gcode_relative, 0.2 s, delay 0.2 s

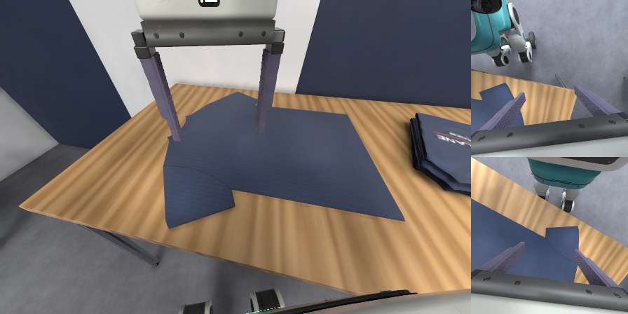R 372 -16 216, 0 0 -100, 0 100 0, 128. L 314 359 232, 0 0 -100, 0 100 0, 128. Base. Head -8 45. Camera 151 -11 368, 70 -10 -71, -14 -99 0

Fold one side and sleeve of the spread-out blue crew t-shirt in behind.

T2 G91 G1 X-0.4 Y0.0 Z0.0
M100 (base) 0.0 0.0 -5.1
